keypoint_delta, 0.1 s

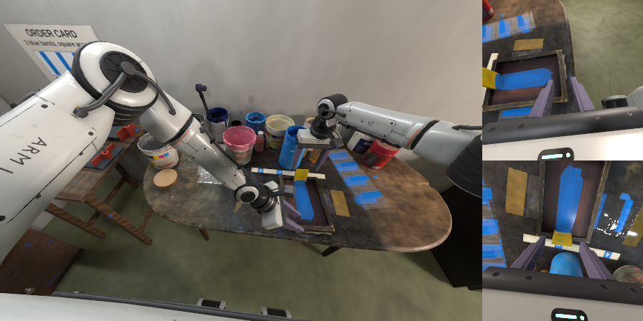R 255 488 420, 0 100 0, -100 0 5, 79. L 185 523 212, 68 74 -4, -5 0 -100, 39. Base. Head 6 47. Camera 589, 0 73 68, 100 0 0

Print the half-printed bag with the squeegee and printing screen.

R500506500500500502500500500 L500504500500500499500500499 E501500
